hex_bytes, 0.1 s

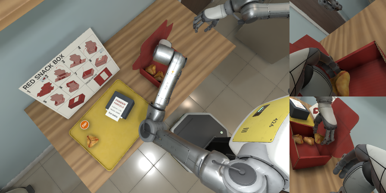R 312 768 580, -14 99 0, -99 -14 0, 38, tips 14 24 134, 25 77 135, 6 78 135, -12 79 131. L 98 831 460, -16 98 7, -36 0 -93, 56, tips 13 -15 134, 26 -87 136, 7 -87 135, -11 -47 60. Base. Camera 939, 0 97 25, 100 0 0

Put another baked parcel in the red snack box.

800800800800800800A198008008008008008008008008008008008008278048D68008008009A3800800800800800800800800800800800800800800800
